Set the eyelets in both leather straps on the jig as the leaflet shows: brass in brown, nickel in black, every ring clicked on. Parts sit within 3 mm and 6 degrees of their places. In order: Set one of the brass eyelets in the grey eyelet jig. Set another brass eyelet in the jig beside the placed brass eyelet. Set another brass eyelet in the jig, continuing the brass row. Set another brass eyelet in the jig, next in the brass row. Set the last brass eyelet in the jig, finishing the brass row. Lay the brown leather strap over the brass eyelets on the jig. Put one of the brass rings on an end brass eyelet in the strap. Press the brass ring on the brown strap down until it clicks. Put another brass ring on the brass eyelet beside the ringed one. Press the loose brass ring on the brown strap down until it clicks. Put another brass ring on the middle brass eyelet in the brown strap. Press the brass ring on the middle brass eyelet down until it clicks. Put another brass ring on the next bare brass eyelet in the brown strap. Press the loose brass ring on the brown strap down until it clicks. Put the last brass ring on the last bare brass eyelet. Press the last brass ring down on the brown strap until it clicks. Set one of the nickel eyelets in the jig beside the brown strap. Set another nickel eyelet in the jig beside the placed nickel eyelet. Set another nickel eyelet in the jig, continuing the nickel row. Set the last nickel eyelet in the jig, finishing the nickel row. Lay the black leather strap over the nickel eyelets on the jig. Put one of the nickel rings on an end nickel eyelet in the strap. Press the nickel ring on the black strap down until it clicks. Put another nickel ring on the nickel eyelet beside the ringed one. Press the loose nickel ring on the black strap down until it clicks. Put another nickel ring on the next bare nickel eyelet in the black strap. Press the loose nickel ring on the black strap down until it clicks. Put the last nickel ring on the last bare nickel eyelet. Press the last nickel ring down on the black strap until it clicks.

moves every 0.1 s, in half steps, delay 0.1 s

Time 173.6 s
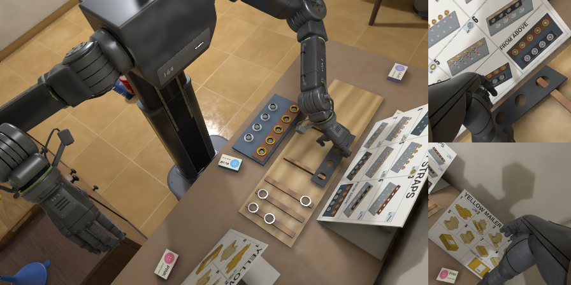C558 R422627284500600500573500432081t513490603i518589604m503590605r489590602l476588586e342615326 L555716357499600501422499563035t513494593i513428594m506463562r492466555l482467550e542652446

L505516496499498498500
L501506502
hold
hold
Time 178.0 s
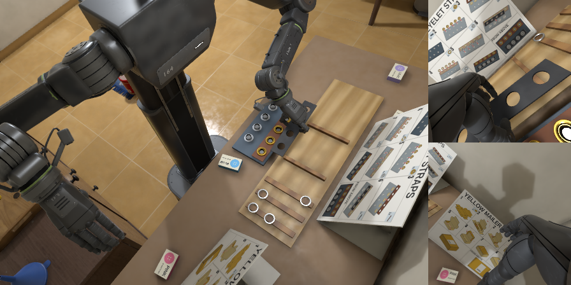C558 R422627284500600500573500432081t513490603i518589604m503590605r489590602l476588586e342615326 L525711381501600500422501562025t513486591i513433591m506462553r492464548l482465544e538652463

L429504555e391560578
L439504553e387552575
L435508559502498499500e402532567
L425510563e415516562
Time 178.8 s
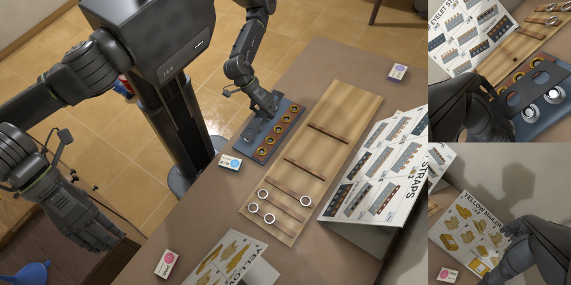C558 R421627284500600500573500432081t513490603i518589604m503590605r489590602l476588586e342614326 L502714399500600500421500562025t513486591i513433591m506462553r492464548l482465544e511662485

hold
hold
hold
hold
hold
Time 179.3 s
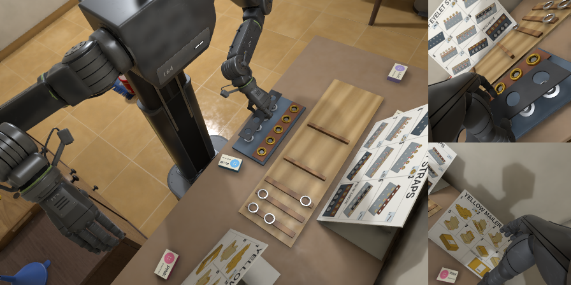C558 R422627284500600500573500432081t513490603i518589604m503590605r489590602l476588586e342615326 L501715400500600500421500562025t513486591i513433591m506462553r492464548l482465544e507662486

hold
hold
L502500499
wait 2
Lt499493498r499500499l500499499
hold
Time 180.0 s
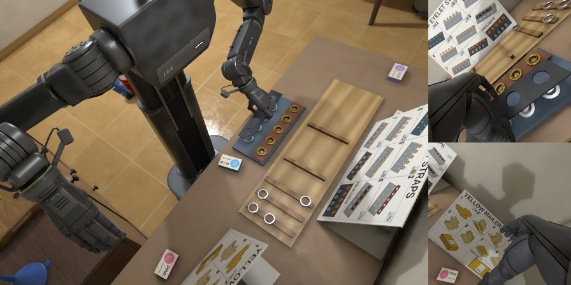C558 R422627284500600500573500432081t513490603i518589604m503590605r489590602l476588586e342615326 L501715400500600500421500562025t513486591i513433591m506462553r492464548l482465544e507662486

hold
L500514504491502505500
L500528506485502510500
L500538506
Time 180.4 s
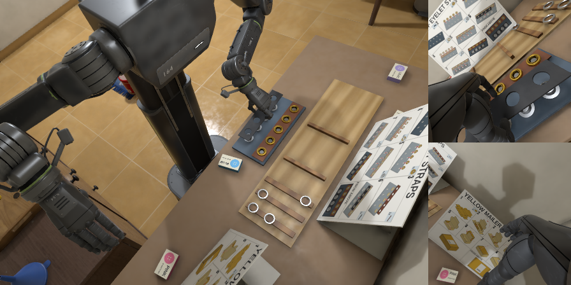C558 R421627284500600500573500432081t513490603i518589604m503590605r489590602l476588586e342615326 L501716400499600499421500562025t513486590i513433591m506462553r491464547l482465543e508662487

L501542504
L501536502497500503500
L500530500
L499522503
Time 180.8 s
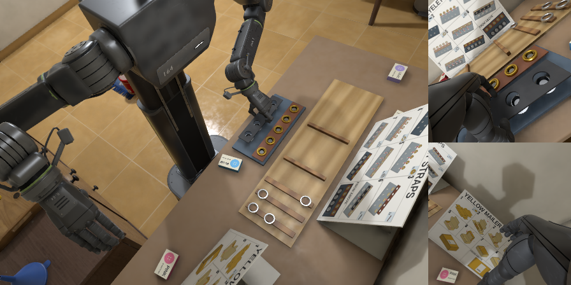C558 R422627284500600500573500432081t513490603i518589604m503590605r489590602l476588586e342615326 L501722400495600493422500562025t513486590i513433591m506462553r491464547l482465543e508661488

L499518503
L501514502
L501512502t500496499i501506499
Lt500498500i500502500
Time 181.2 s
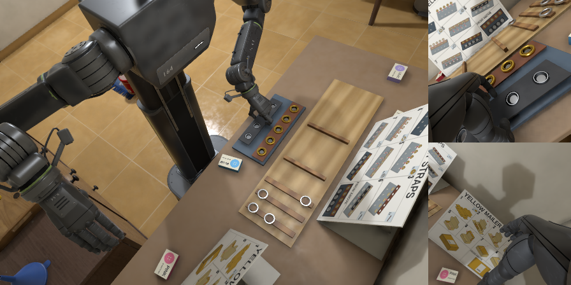C558 R422627284500600500573500432081t513490603i518589604m503590605r489590602l476588586e342615326 L501726400495600493422500562025t513486590i513433591m506462553r491464547l482465543e507661488

L500504500t500501500i500499500
Lt499501500i500498500
Lt498502500i500497500
Lt500505502i500495503m500501502r500500501l500500501
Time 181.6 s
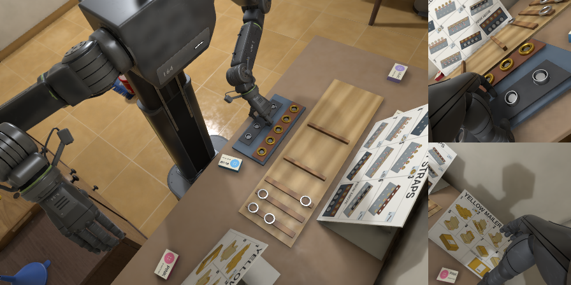C558 R422627284500600500573500432081t513490603i518589604m503590605r489590602l476588586e342615326 L501727400495600493422500562026t513486591i513433591m506462553r491464547l482465543e507662488

Lt501506503i500497503m500501505r501503503l501502504
Lm500502506r500502505l500501503
Lt501503501m500501506r500501503l501502505
Lm500500505r500500502l500500503
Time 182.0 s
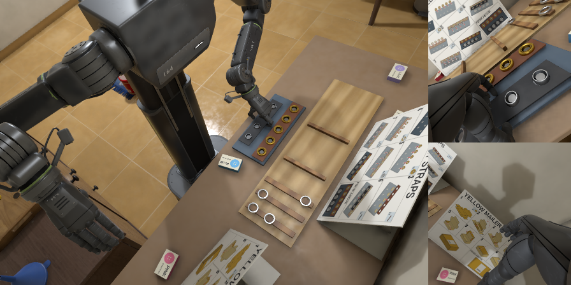C558 R422627284500600500573500432081t513490603i518589604m503590605r489590602l476588586e342615326 L501727400495600493422500562033t512492593i513428594m506463557r492466550l482466546e507662488

Lt500501500r500500502l500500501
Ll500500501
Lr500500502
Lr500500502
L501498502l500500501
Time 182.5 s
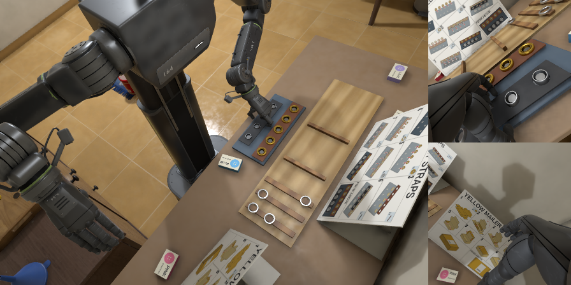C558 R422627284500600500573500432081t513490603i518589604m503590605r489590602l476588586e342615326 L501727400495600493422500562034t513493593i513428594m506463562r492466553l482467549e507662488

L501482502r500500502
L501464502
L499446503
L501438502
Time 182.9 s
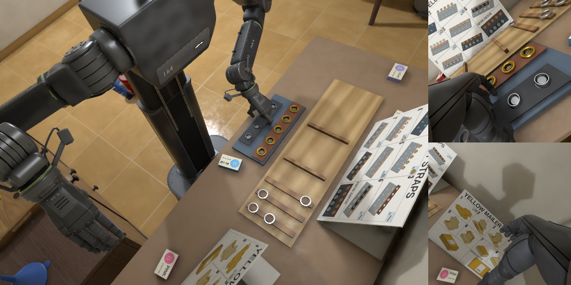C558 R422627284500600500573500432081t513490603i518589604m503590605r489590602l476588586e342615326 L501723400495600493422500562034t513493593i513428594m506463562r492466555l481466549e507661488

L501442502e517488504
L500452500
L500470500
hold
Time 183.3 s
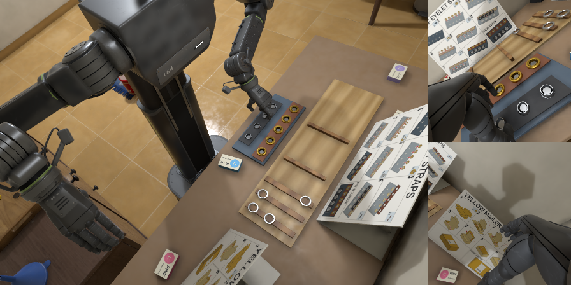C558 R422627284500600500573500432081t513490603i518589604m503590605r489590602l476588586e342615326 L501714400495600493422500562034t513493593i513428594m506463562r492466555l481466549e509659489

hold
hold
hold
L511490485499510498500t500495497i500505497l501501501
L528480466499520498500
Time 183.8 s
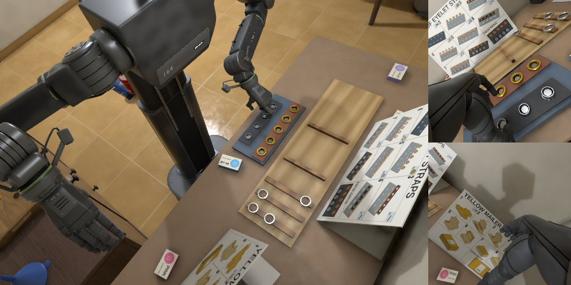C558 R422627284500600500573500432081t513490603i518589604m503590605r489590602l476588586e342615326 L501713400495600493422500562034t513493593i513428594m506463562r492466555l482466549e510659489

L549480437501532497500
L563488412504540499500t500497499i500503499
L565494385503548497500t500499500i500501500
L556498365501552497500e563522390
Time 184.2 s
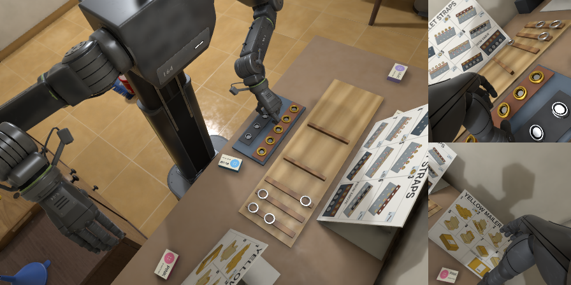C558 R422627284500600500573500432081t513490603i518589604m503590605r489590602l476588586e342615326 L508711389495600496434500575026t513488590i513434591m506463562r492467556l482467550e516660483

L529500352501556497500i500499500e554528372
L501500345500556496500e540530358
L471500346500558496500
L451500349500558496500t500501500
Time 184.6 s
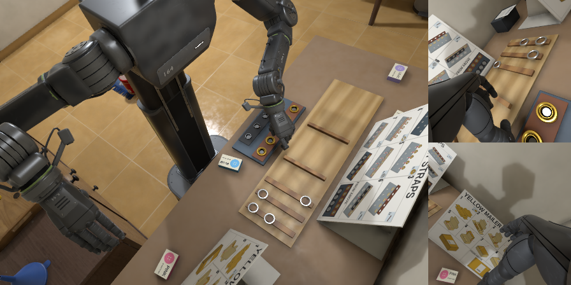C558 R422627284500600500573500432081t513490603i518589604m503590605r489590602l476588586e342615326 L513711365496600498461500592026t513487591i513433591m506463562r492467556l482467550e525665464

L438504353500558496500
L432512359499556496500
L436522377499552496500
L446534398499544496500
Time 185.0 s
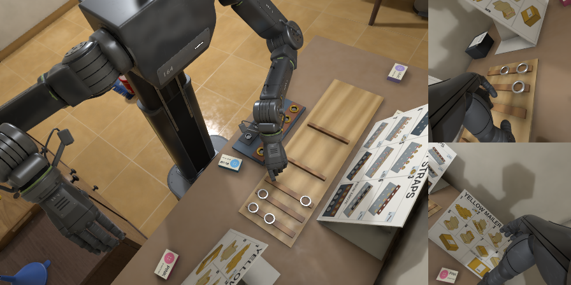C558 R422627284500600500573500432081t513490603i518589604m503590605r489590602l476588586e342615326 L503713341498600500492500600027t513488591i513433591m506463562r492467556l482467550e526668439

L464544433499536496500
L478546464497526497500
L491536486497516499500
hold
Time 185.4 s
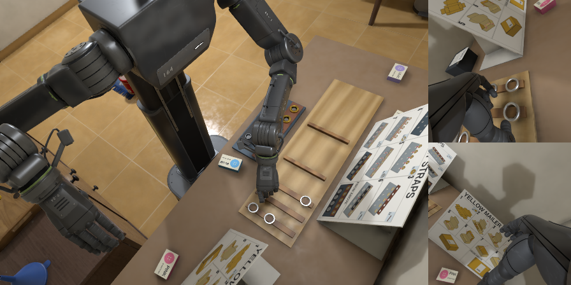C558 R422627284500600500573500432081t513490603i518589604m503590605r489590602l476588586e342615326 L498719330500600500511500599027t513488591i513433591m506463562r492467556l482467550e523667424

hold
hold
hold
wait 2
L499498503
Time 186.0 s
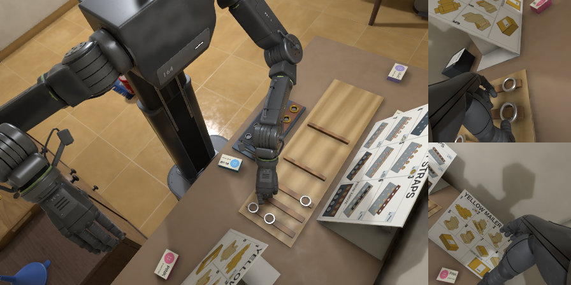C558 R422627284500600500573500432081t513490603i518589604m503590605r489590602l476588586e342615326 L497721329500600500514500599027t513488591i513433591m506463562r492467556l482467550e523667423

L498498505
hold
hold
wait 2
L500514500
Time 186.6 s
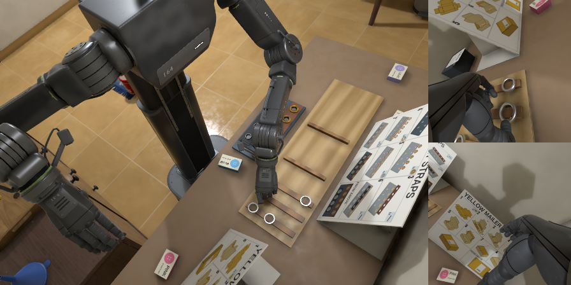C558 R422627284500600500573500432081t513490603i518589604m503590605r489590602l476588586e342615326 L497721330500600500514500599027t513488591i513433591m506463562r492467556l482467550e523667424

L500530500t500497500i500503500
L500534500t501495500i501505500
L501528502
L501518502i501505500
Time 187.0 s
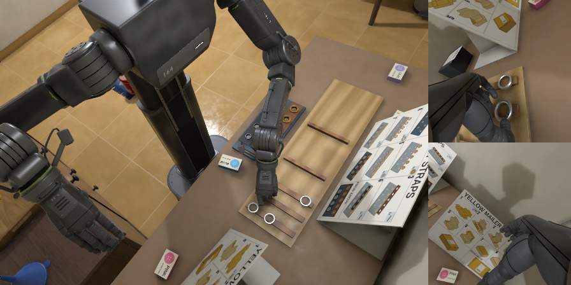C558 R422627284500600500573500432081t513490603i518589604m503590605r489590602l476588586e342615326 L497725329500600500514500599022t513485591i514436591m506463562r492467556l482467550e521668423

Li500505500
Lt500499500i500505500
Lt500503500i500501500
Lt500499499i501502499r500500499l500500499
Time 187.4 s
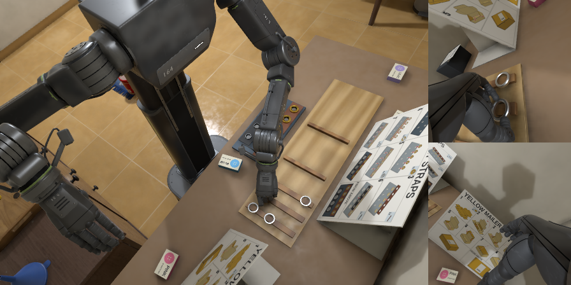C558 R422627284500600500573500432081t513490603i518589604m503590605r489590602l476588586e342615326 L497727329500600500514500599018t514484591i514441592m506463562r492467556l482467550e521669423

Lt500497499i500503499m500500497r500500498l500500498
Li500502499r500500497
Lt500495499i500504499l501500498
Lt500495499i501506499m500500497r500500498l501500498
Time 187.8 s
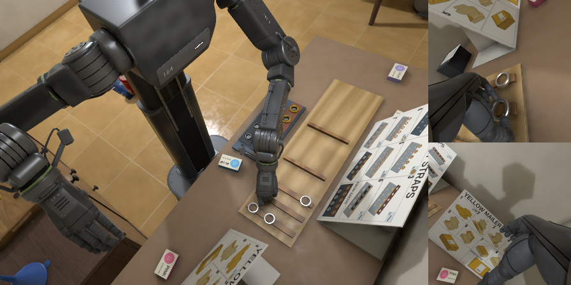C558 R422627284500600500573500432081t513490603i518589604m503590605r489590602l476588586e342615326 L497727329500600500514500599018t514483591i514441591m506463559r492467553l482467548e521669423

Lt500497499i501504499r500500498
L501494502i501505499m500500497r500500498l500500498
L499484503t500497499r500500498
L499468503m500500498r500499498
L500452506t500498499l500499499e522486500
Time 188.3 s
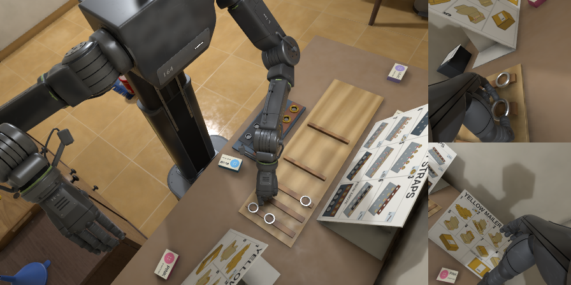C558 R422627284500600500573500432081t513490603i518589604m503590605r489590602l476588586e342615326 L497727329500600500514500599018t514483591i514441592m506463557r492467551l482467546e521668423

L497434520
L493424543m500500501r500499500
L488434586
L481452625503502501500t500497499m500499500r500499499
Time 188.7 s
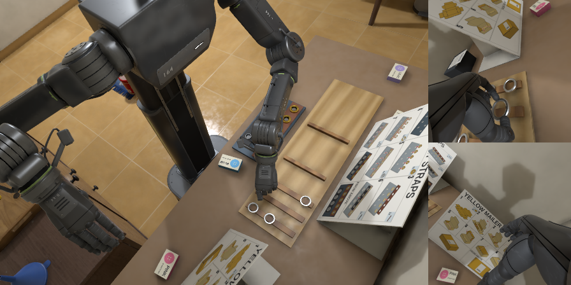C558 R422627284500600500573500432081t513490603i518589604m503590605r489590602l476588586e342615326 L497717332500600499514501599018t514483591i514441592m506463555r492466550l482466545e525666426

L477474652t500496499i501506498m500499499l500499499
L475490666t500495498i501507497m500500498r500499498
L474504668t500494498i501508497m500500498l500499499
L474514664l500499499
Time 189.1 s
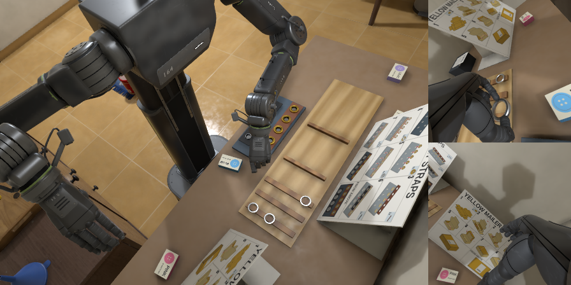C558 R422627284500600500573500432081t513490603i518589604m503590605r489590602l476588586e342615326 L494711353500600500514500599018t514483591i514441592m506463555r492465549l482466544e529665445

L475526649r499499499
L480536627m500499499l500500499
L485544589
L491548555t500495498i501507498r500500499
